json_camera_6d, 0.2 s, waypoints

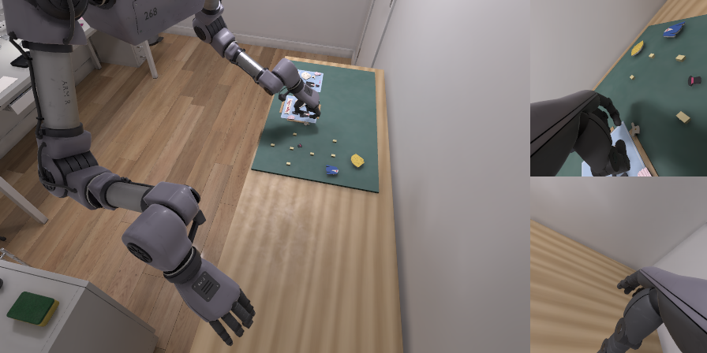R -82 248 582, -3 61 79, 84 44 -31, 96, tips 15 -12 123, 26 105 124, 5 106 125, -16 106 122, -40 102 103. L 170 -253 1202, 1 46 89, -97 -23 13, 12, tips 15 -27 108, 23 -65 110, 5 -44 74, -11 -40 66, -27 -38 59. Base. Camera 1654, 3 -61 -79
{"right": {"position": [-0.082, 0.248, 0.582], "rotation": [0.535, -0.657, 0.531, 0.844, 0.439, -0.308], "gripper": 0.096, "thumb": [0.015, -0.012, 0.123], "index": [0.026, 0.105, 0.124], "middle": [0.005, 0.106, 0.125], "ring": [-0.016, 0.106, 0.122], "little": [-0.040, 0.102, 0.103]}, "left": {"position": [0.170, -0.253, 1.202], "rotation": [-0.260, 0.859, -0.442, -0.966, -0.227, 0.128], "gripper": 0.012, "thumb": [0.015, -0.027, 0.108], "index": [0.023, -0.065, 0.110], "middle": [0.005, -0.044, 0.074], "ring": [-0.011, -0.040, 0.066], "little": [-0.027, -0.038, 0.059]}, "base": [0.000, 0.000, 0.000]}

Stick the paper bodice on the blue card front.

{"right": {"position": [-0.082, 0.247, 0.582], "rotation": [0.535, -0.658, 0.530, 0.844, 0.439, -0.308], "gripper": 0.096, "thumb": [0.015, -0.012, 0.123], "index": [0.026, 0.105, 0.124], "middle": [0.005, 0.106, 0.125], "ring": [-0.016, 0.106, 0.122], "little": [-0.040, 0.102, 0.103]}, "left": {"position": [0.172, -0.234, 1.199], "rotation": [-0.441, 0.809, -0.387, -0.897, -0.388, 0.212], "gripper": 0.012, "thumb": [0.015, -0.027, 0.108], "index": [0.023, -0.065, 0.110], "middle": [0.005, -0.044, 0.074], "ring": [-0.011, -0.040, 0.066], "little": [-0.027, -0.038, 0.059]}, "base": [0.000, 0.000, 0.000]}
